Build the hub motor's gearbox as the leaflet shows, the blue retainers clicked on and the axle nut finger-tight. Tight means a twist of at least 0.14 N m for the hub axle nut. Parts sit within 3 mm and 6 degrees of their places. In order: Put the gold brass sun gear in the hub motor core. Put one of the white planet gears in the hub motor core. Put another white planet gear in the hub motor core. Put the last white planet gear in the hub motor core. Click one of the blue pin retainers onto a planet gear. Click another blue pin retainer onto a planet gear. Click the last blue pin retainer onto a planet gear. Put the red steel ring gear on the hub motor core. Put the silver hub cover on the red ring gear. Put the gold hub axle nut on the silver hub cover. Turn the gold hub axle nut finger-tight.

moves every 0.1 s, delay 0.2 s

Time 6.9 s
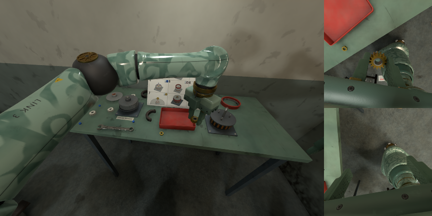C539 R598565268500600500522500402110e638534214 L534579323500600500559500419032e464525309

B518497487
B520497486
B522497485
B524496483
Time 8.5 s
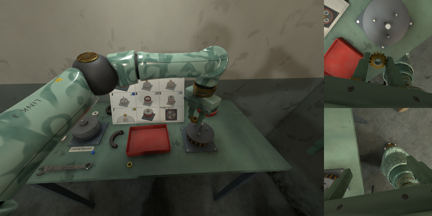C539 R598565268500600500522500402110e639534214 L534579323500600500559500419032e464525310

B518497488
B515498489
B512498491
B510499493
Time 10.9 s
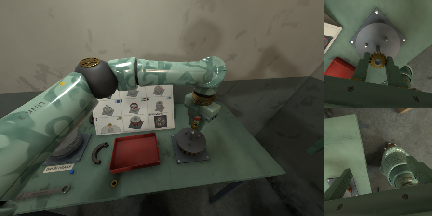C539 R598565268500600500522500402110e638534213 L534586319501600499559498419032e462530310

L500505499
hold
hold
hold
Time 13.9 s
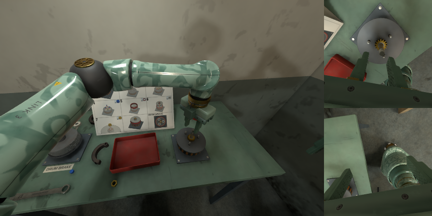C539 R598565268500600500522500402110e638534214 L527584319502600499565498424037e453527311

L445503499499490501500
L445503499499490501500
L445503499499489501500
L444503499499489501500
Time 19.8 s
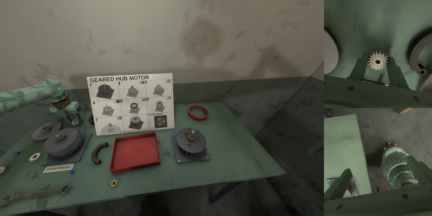C539 R598565268500600500522500402110e638534213 L378611355500600500599500516038e379543283

L518454486499506500500
L530468477500506500500
L538483470500507500500
L542494466499507500500
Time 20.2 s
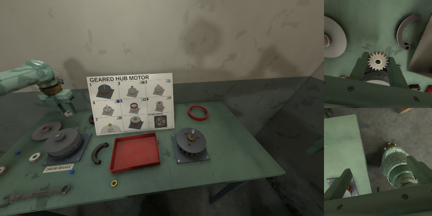C539 R598565268500600500522500402110e638534213 L386592349500600501600500506038e375536277

L545498466499506499500
L546500466499506499500
L546500468499507499500
L548500471499507499500
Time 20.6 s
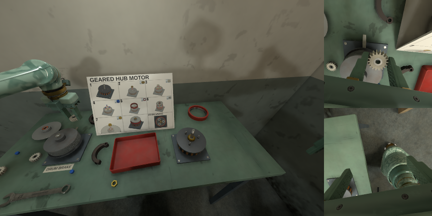C539 R598565268500600500522499402110e638534214 L404590335499600501600501496038e371537270

L550500473499506499500
L552500476499506499500
L553500479499507499500e512490521
L554500483499507499500
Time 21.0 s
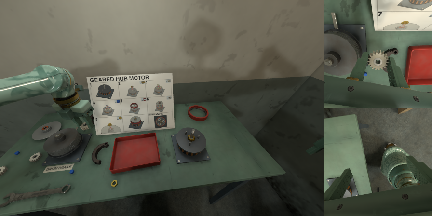C539 R598565268500600500522500402110e638534214 L424590324500600501599500487038e373536273

L555500486500507499500
L555500488500506499500
L555500490500506499500
L556500492500507499500
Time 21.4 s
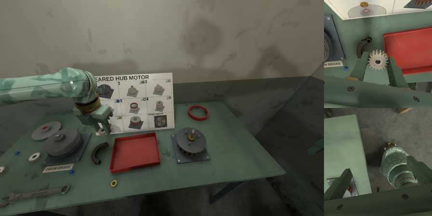C539 R598564268500600500522500402110e638534213 L447590318500600500597500477038e382531285

L556500494500507499500
L556500496500507499500
L557500496500506499500
L557501496500506499500
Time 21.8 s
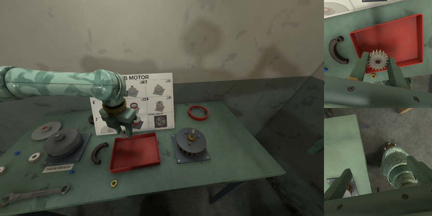C539 R598564268500600500522500402110e638534214 L470590315500600500595500468038e399527300

L557501496500507499500
L557500496500507499500
L557500496500506499500
L556500496500506499500
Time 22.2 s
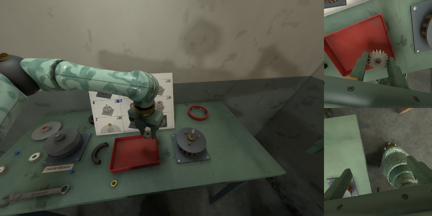C539 R598564268500600500522500402110e638534213 L494590314500600500591500459038e422525309

L556500496500507499500
L556501497500507499500
L554502497501506499500
L545504497501506499500
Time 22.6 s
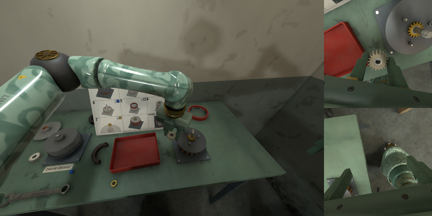C539 R598564268500600500522500402110e638534214 L517590312500600499587500450038e445525311

L532506497500505499500
L517506498500503499500
L506504499
hold
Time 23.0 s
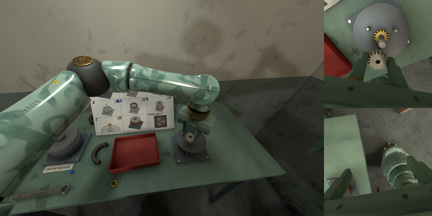C539 R598564268500600500522500402110e638534214 L531592311500600500583499445038e458528310

L500501499
hold
hold
L499509500
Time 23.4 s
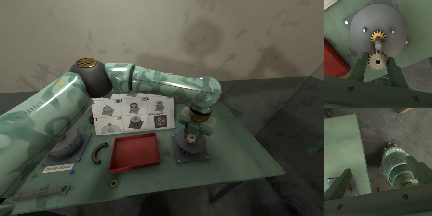C539 R598564268500600500522500402110e638534213 L531593311501600500583499445038e459529310

L499517500e499515502
L499516500
L499511499
L499509499
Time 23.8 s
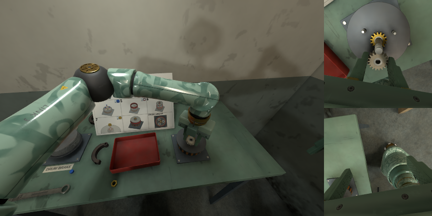C539 R598565268500600500522500402110e638534213 L531599311501600500583499445038e459533311

L500508499
L500508500
L500507500
L500504499
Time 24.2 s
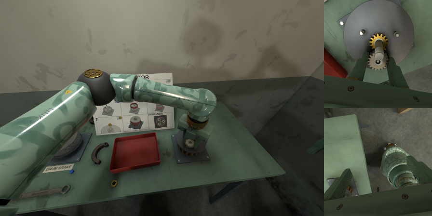C539 R598565268500600500522500402110e638534213 L531603311501600500583499445038e459536311

hold
hold
L500501499500500500510
L500501499500500500508
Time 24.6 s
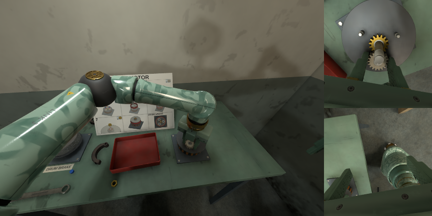C539 R598565268500600500522500402110e638534213 L531603311501600500583499445038e459536311

hold
hold
L499501500
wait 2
L499489500500500500510
L497476500
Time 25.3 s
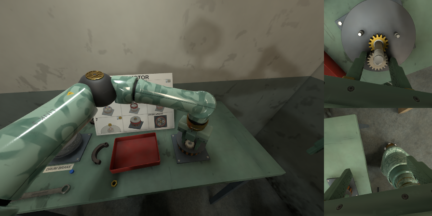C539 R598565268500600500522500402110e638534214 L531604311501600500583499445046e459536311

L488465499500499500500
L476464497500498500500
L462475496500498500500
L451490495499498500500
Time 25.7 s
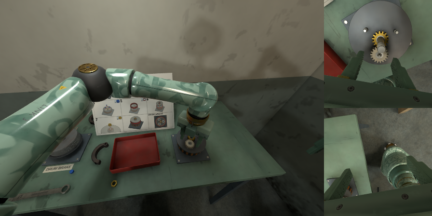C539 R598565268500600500522500402110e638534213 L527593311501600500584499445056e453527311

L446499494499498501500
L445500494499498501500
L446500494500498501500e447503494
L446501494500497501500e446504490
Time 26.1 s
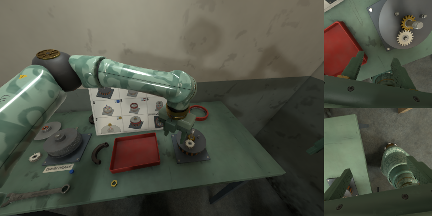C539 R598565268500600500522500402110e638534213 L508589309501600500585499447056e432524311

L445501494
L445501494499498500500
L445501493499498501500
L445501494499498501500
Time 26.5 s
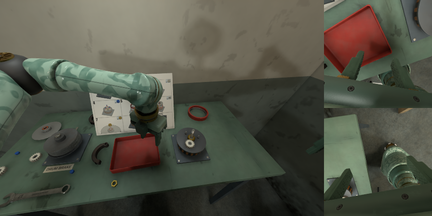C539 R598565268500600500522500402110e638535213 L485589307501600500587499450056e409526305

L446501494499498501500
L446501493499498501500
L445501493500498501500
L445501494500498501500
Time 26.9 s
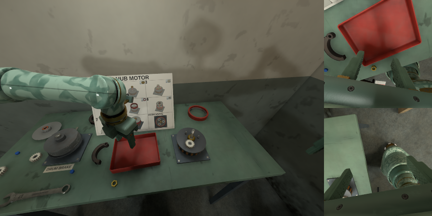C539 R598565268500600500522500402110e638535213 L462590305501600500588499453056e388529291

L446501494500498501500
L446501493500498501500
L446501492499498501500
L446500493499498501500
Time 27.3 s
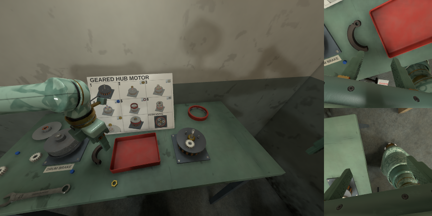C539 R598565268500600500522500402110e638535213 L439590303501600500589499455056e371536270

L445500493500498501500
L445501493500498501500
L446502493500497501500
L446501493e498517458
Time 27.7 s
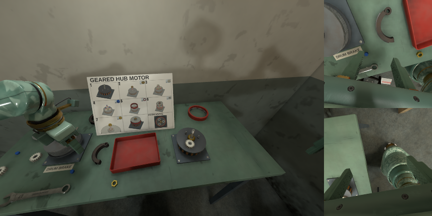C539 R598565268500600500522500402110e638535213 L417590300501600500591499458056e364543247

L445501492499498501500e499517461
L445501492499498500500e502514469
L445501492500498501500e503511473
L446501492500498501500e503509477
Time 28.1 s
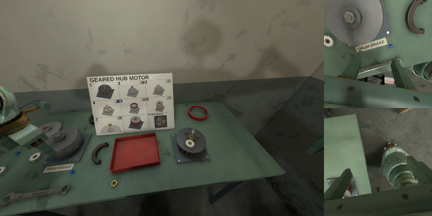C539 R598565268500600500522500402110e638534213 L394591297501600500592499461056e363550231

L446501492500498501500e503507482
L445501492500497501500e503508488
L445501492e502507494
L445502492500498501500e502508497
